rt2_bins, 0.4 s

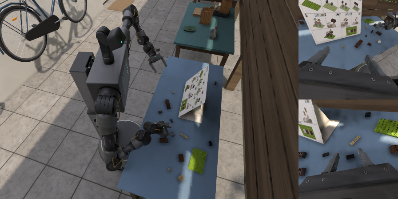R 454 -189 76, 74 25 -62, 32 -95 0, 58. L 370 347 201, 55 -65 -53, -77 -64 0, 110. Base. Camera 317 -766 1170, -3 62 -79, 100 4 0

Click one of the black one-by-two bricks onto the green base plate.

0 130 129 120 128 128 128 121 128 128 128 128 128 128 0 128 128 128
